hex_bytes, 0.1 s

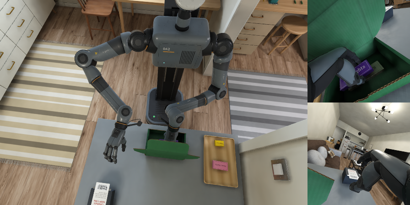R -171 866 96, -1 77 -63, -43 -58 -70, 68, tips 17 4 123, 27 89 125, 6 89 125, -16 90 121. L 82 1010 180, -11 99 -4, 12 6 99, 38, tips 16 -18 124, 26 -73 125, 6 -72 124, -15 -70 121. Base. Camera 1073, 1 91 41, 100 -1 0

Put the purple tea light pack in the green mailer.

8008008008008008004918008008008008008008008008008008008007EE804849800800800C24800800800800800800800800800800800800800800800
